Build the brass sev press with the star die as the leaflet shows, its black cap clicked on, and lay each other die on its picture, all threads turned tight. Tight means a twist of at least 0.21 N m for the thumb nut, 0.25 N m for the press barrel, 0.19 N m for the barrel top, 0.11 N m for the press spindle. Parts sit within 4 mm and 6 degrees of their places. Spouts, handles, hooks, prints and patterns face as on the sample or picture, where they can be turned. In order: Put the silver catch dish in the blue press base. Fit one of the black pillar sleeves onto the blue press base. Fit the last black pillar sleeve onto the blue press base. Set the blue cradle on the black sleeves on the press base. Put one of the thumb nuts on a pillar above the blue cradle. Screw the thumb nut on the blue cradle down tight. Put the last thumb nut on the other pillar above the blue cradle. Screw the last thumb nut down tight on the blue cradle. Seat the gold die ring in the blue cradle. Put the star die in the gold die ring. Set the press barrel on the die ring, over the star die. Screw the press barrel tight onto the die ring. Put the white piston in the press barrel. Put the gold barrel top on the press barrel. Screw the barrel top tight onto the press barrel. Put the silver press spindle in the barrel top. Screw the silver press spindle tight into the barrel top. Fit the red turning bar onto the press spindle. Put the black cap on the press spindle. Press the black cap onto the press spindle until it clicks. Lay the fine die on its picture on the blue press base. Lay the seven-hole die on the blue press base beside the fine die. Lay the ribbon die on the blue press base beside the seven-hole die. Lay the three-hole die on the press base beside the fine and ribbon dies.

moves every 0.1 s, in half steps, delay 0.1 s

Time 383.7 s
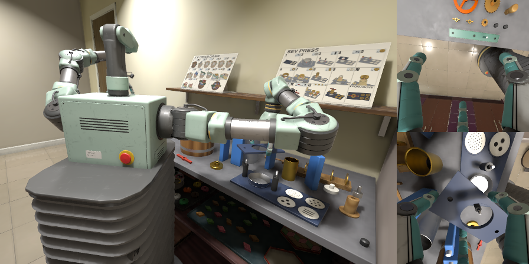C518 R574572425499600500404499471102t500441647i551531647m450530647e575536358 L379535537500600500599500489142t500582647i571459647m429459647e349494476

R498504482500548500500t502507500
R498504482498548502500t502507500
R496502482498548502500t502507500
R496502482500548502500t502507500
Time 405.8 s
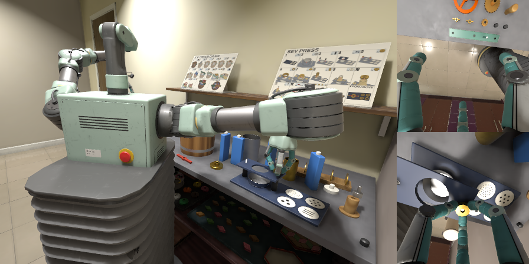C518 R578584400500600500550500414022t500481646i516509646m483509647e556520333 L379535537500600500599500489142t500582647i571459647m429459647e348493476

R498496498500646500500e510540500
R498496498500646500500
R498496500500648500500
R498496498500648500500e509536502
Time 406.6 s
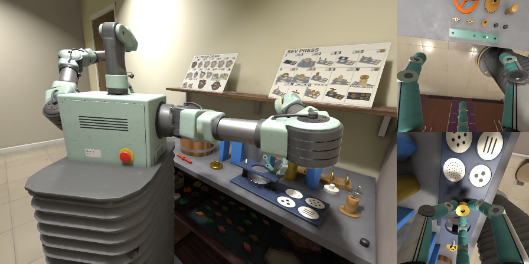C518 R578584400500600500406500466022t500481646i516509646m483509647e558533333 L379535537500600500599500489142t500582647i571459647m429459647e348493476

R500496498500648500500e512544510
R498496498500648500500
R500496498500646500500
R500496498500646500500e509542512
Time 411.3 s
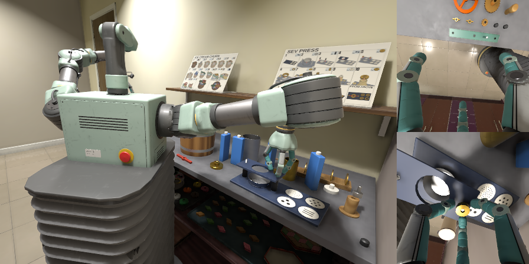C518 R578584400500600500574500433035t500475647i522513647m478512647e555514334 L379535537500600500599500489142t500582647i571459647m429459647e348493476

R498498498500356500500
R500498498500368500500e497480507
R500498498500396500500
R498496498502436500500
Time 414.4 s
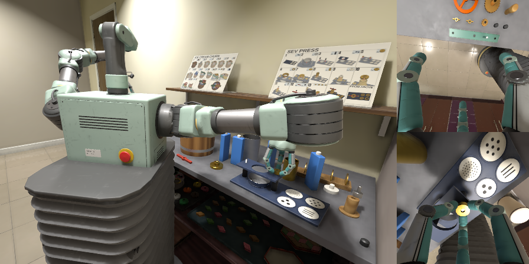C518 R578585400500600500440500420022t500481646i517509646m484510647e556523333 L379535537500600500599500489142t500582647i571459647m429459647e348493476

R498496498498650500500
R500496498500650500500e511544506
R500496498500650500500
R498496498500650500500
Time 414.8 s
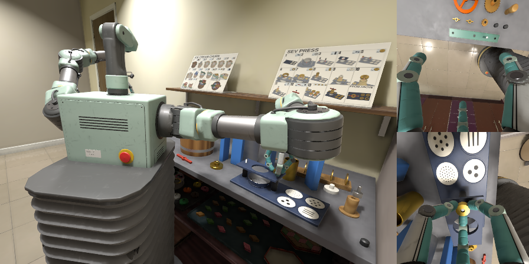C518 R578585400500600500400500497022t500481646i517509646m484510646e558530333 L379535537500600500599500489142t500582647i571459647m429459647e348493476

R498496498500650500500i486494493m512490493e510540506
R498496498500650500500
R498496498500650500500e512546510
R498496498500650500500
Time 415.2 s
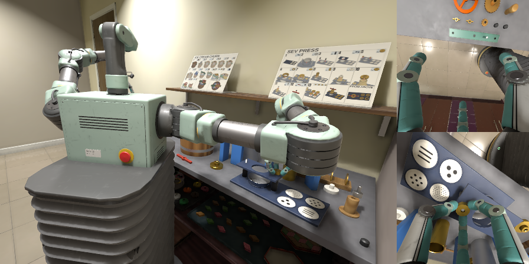C518 R578585400500600500435500576022t500481646i517509646m484510646e559538333 L379535537500600500599500489142t500582647i571459647m429459647e348493476

R498496498500648500500e512550516
R500496498500636500500
R500496498500620500500
R498496498500582500500
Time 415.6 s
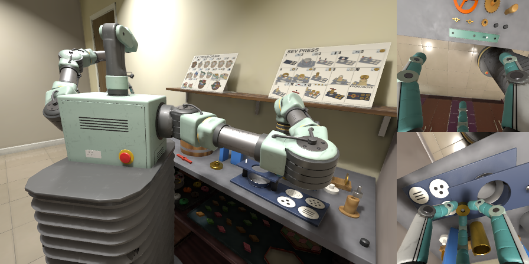C518 R578585400500600500517500599022t500481646i516510646m484509646e560546335 L379535537500600500599500489142t500582647i571459647m429459647e348494476

R498496498500544500500
hold
hold
hold
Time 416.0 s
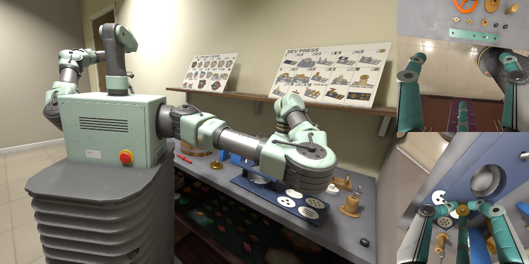C518 R578585400500600500551500586022t500481646i516510646m484509646e561549336 L379535537500600500599500489142t500582647i571459647m429459647e349494476

Rt500506497i491496496m507494496
Rt500501500i498499500m501499500
Rt500499500i501501500m499501500
Rt500498500i502501500m498501500
R500498498t500497499i503502499m497501499
Rt500496500i503502500m497502500
Rt500497500i503502500m497502500
hold
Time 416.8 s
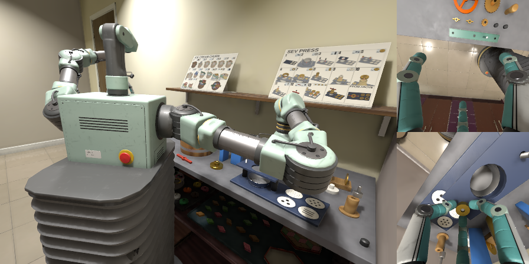C518 R578585400500600500551500586030t500477646i520511646m480511646e561548336 L379535537500600500599500489142t500582647i571459647m429459647e349494476

R498496498500488500500t500499500
R498496498500454500500
R498496498500414500500e500478498
R498498498500380500500
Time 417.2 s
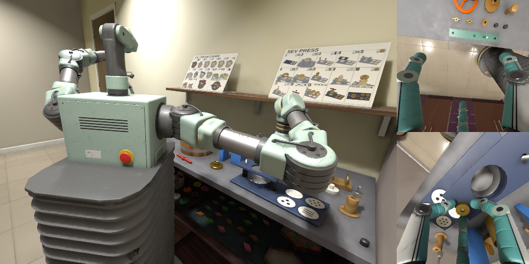C518 R578585400500600500544500590034t500475646i522513647m478513647e561547336 L379535537500600500599500489142t500582647i571459647m429459647e349494476

R498498498500362500500
R498498498500354500500
R498496498502352500500e495458495
R498496498502352500500
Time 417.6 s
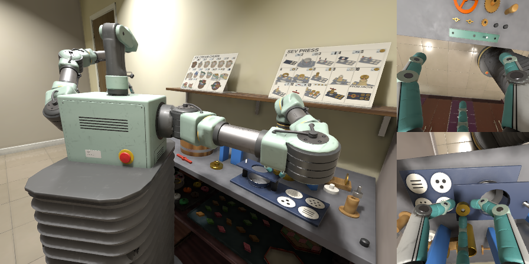C518 R578585400500600500469500595034t500475646i522513647m478513647e560541334 L379535537500600500599500489142t500582647i571459647m429459647e348493476

R498496498502350500500
R497498497500350500500e493454495
R498498498500350500500
R498498498500352500500e494460499
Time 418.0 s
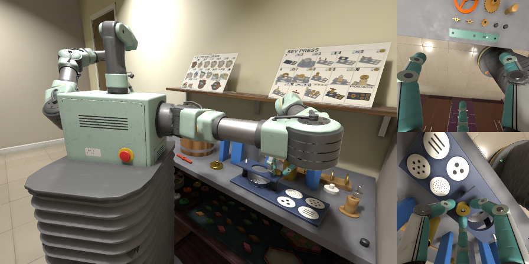C518 R578585400500600500407500536034t500475646i522513647m478513647e558533333 L379535537500600500599500489142t500582647i571459647m429459647e348493476

R498496498500350500500
R498496498502350500500e495464503
R498496498502350500500
R500498498502352500500e495468503
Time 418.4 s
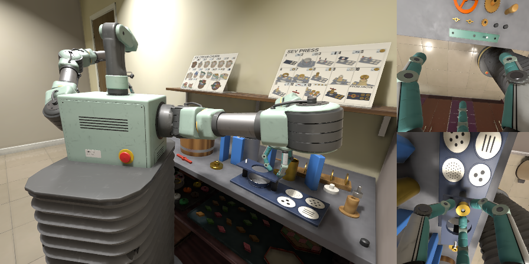C518 R578585400500600499414499450034t500475646i522513647m478513647e557525333 L379535537500600500599500489142t500582647i571459647m429459647e348493476

R500498498500352500500
R498498498500350500500e497472507
R498496498500350500500
R498496498502350500500
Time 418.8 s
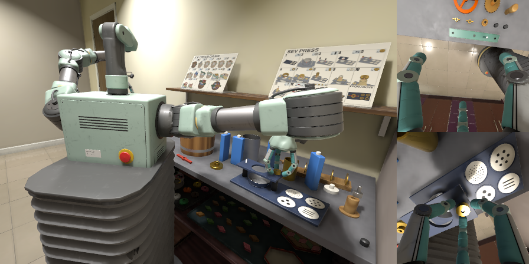C518 R578585400500600499484499401034t500475646i522513647m478513647e556519334 L379535537500600500599500489142t500582647i571459647m429459647e348493476

R500496498502350500500e495474505
R500496498502350500500
R498498498500350500500
R498498498500350500500e498476509
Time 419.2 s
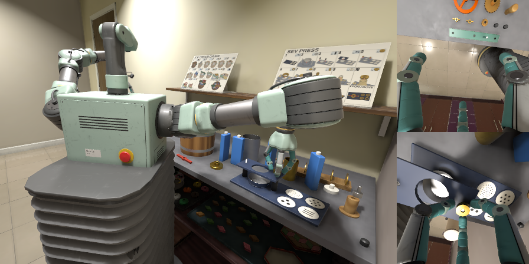C518 R578585400500600500568500426034t500475646i522513647m478513647e555514335 L379535537500600500599500489142t500582647i571459647m429459647e348493476

R498498498500356500500
R500496498500368500500
R499496496500394500500
R497498497500434500500
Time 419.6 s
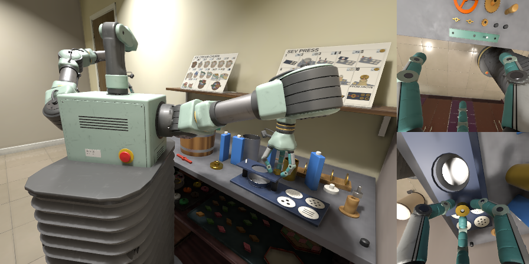C518 R578585400500600500600500503034t500475646i522513647m478513647e554510336 L379535537500600500599500489142t500582647i571459647m429459647e348493476

R498498498
hold
hold
Rt500502500i498499500m502499500
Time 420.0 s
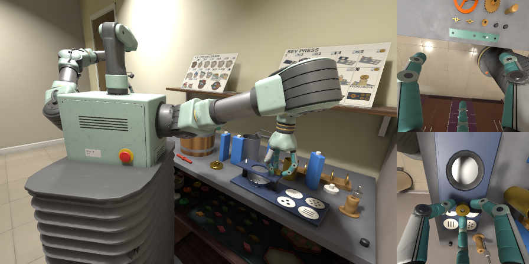C518 R578585400500600500595500532034t500475646i522513647m478513647e554508336 L379535537500600500599500489142t500582647i571459647m429459647e348493476

Rt500505500i496497500m504497500
Rm504497500
Rt500505500i496497500m505497500
Rt500505500i495498500m505498500
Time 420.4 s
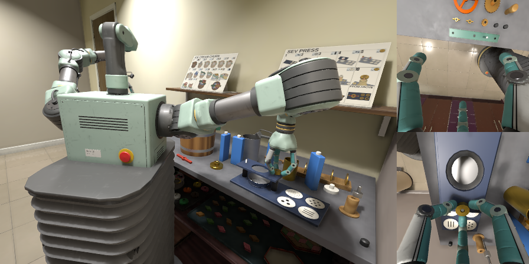C518 R578585400500600500595500531026t500479647i518510647m482510647e554508336 L379535537500600500599500489142t500582647i571459647m429459647e348493476

Rt500499500i495498500m501500500
Rt500503499i496498498m505497498
Rt500507496i491495495m510494495
R500498498500502500500t500509496i491494494m511493494
R498498498500528500500i491495495e503512497
R498496498500564500500
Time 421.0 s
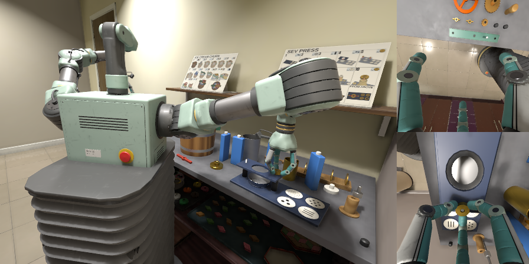C518 R578585400500600500595500531022t500480646i516509646m483509647e554508336 L379535537500600500599500489142t500582647i571459647m429459647e348493476

R498496498500604500500
R498496498500630500500e507522494
R498496498500644498500
R498496498500648498500e508532492
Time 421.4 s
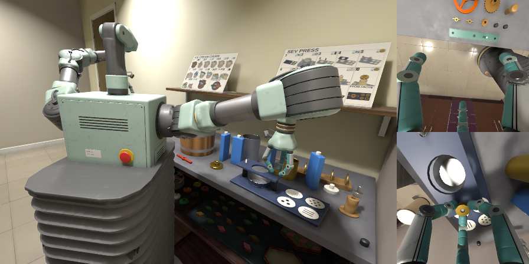C518 R578585400500600500596500471022t500480646i517509646m484510647e554511336 L379535537500600500599500489142t500582647i571459647m429459647e348493476

R498496498500650498500t500509496i488494494m511492494
R498496498502650500500t500510495i487493493m513491493
R498496498500650500500t500511496i486493493e507528496
R498496498500650500500
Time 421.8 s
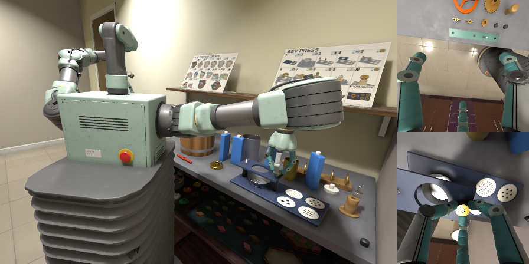C518 R578585400500600500537500407022t500481646i517509646m484510647e555516334 L379535537500600500599500489142t500582647i571459647m429459647e348493476

R498496498500650500500e510536498
R498496498500650500500
R498496498500650498500e510538498
R498496498500650500500
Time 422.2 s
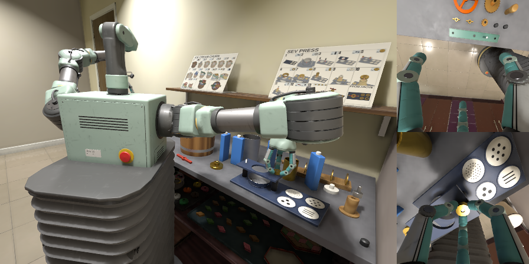C518 R578585400500600500451500413022t500481647i516509646m484510647e556521333 L379535537500600500599500489142t500582647i571459647m429459647e348493476

R498496498500650500500
R498496498500650500500e511542504
R498496498500650500500
R498496500500650500500
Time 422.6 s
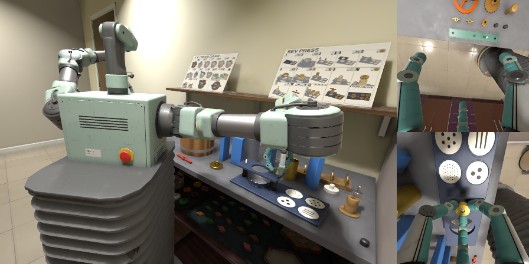C518 R578585400500600500401500484022t500481647i516509646m484510647e557528333 L379535537500600500599500489142t500582647i571459647m429459647e348493476

R500496498500650500500e510540506
R500496498498650500500
R500498498500650500500e510546508
R498496500500650500500
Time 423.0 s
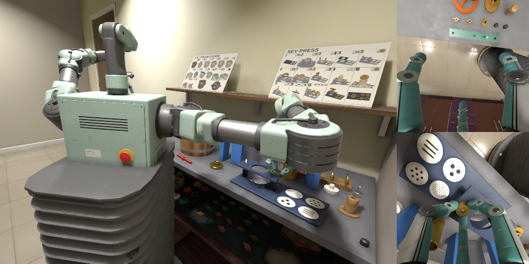C518 R578585400500600500425500567022t500481646i517509646m484510647e559535333 L379536537500600500599500489142t500582647i571459647m429459647e348493476

R498496498500650500500e509550512
R500496498500648500500
R500496498500638500500t500510495m513490493
R498498498500622500500
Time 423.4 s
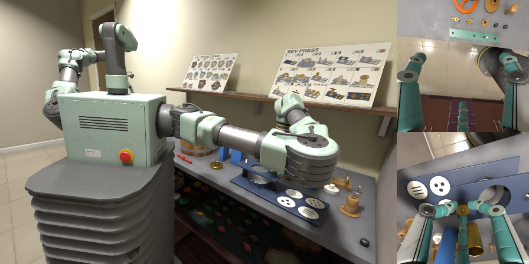C518 R578585400500600500505500600022t500481647i517509646m484510646e560543334 L379535537500600500599500489142t500582647i571459647m429459647e348493476

R498496498500586500500
Rt500509496i488494494m511491494
Rt500507497i490496496m508493496
Rm508493495
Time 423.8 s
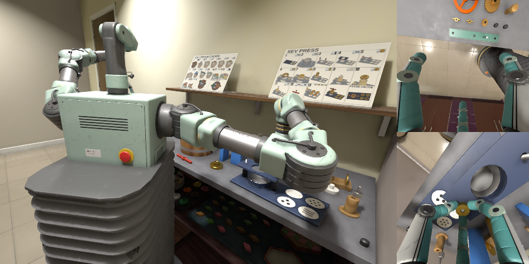C518 R578585400500600500550500586022t500481646i517509646m484509647e561548335 L379535537500600500599500489142t500582647i571459647m429459647e348493476

hold
Rt500506497i492496496m508494496
Rt500503499i497498499m503497499
Rt500499500i501500500m500501500
Rt500498500i502501500m499501500
Rt500497500i503502500m498501500
Rt500496500i503502500m497502500
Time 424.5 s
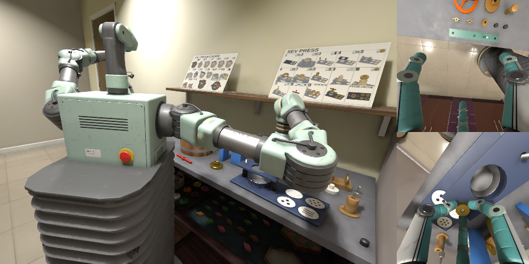C518 R578585400500600500550500587025t500479647i518510647m482510647e561547335 L379535537500600500599500489142t500582647i571459647m429459647e348493476

Ri503502500m496502500
hold
Rt500499500
Ri501501500
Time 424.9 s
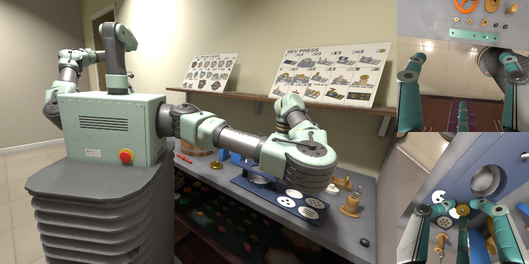C518 R578585400500600500550500587034t500475647i521512647m478513647e561547335 L379535537500600500599500489142t500582647i571459647m429459647e348493476

R498498498500498500500
R498498498500472500500
R500498498500434500500e499484496
R500496498500394500500
R500496498500370500500e499462494
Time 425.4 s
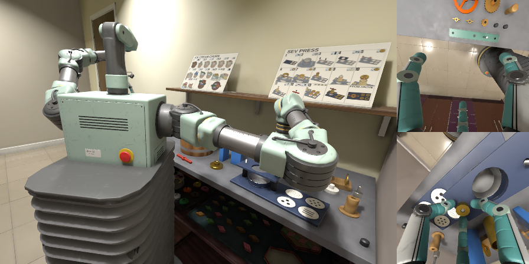C518 R578585400500600500537500593035t500475647i522513647m478513647e560546335 L379535537500600500599500489142t500582647i571459647m429459647e348493476

R498496498500356500500
R498498498502352500500e495460497
R498498498502350500500
R498496498502350500500
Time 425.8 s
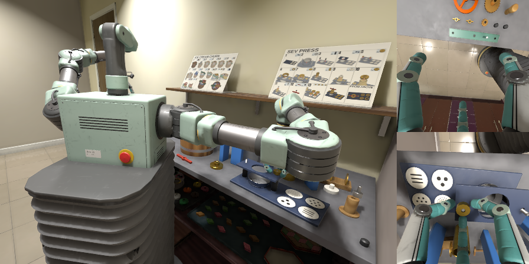C518 R578585400500600500458500591035t500475647i522513647m478513647e560539334 L379535537500600500599500489142t500582647i571459647m429459647e348493476

R498498498500350500500e496456499
R498496498500352500500
R498498498500352500500e497462503
R498496498500352500500
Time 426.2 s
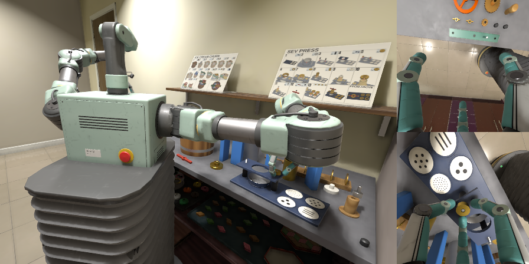C518 R578585400500600500403500524035t500475647i522513647m478513647e558531333 L379535537500600500599500489142t500582647i571459647m429459647e348493476

R498496498502350500500e495464503
R498496498502350500500
R498498498502350500500e495468503
R497498497500350500500
